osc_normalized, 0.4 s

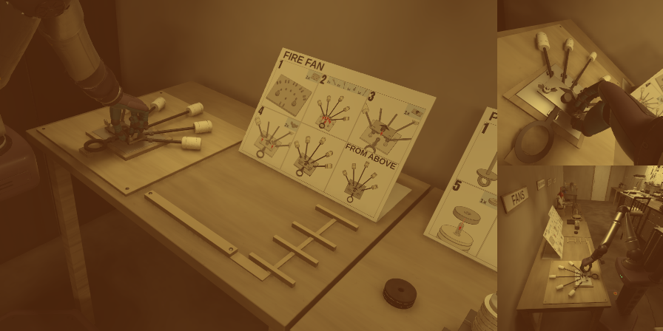R 416 -18 49, 0 0 -100, 100 9 0, 22, tips 15 26 124, 23 63 125, 6 62 125, -10 40 65, -21 39 59. Base. Camera -189 -896 612, 67 52 -53, 65 -76 7

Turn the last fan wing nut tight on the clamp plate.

[0.008, 0.001, 0.000, 0.007, 0.003, -0.375, 1.00, 0.013, 0.100, -0.039, -0.011, -0.073, -0.019, -0.001, -0.066, -0.025, 0.000, 0.000, -0.020, -0.001, 0.000, -0.020, 0.000, 0.000, 0.000]
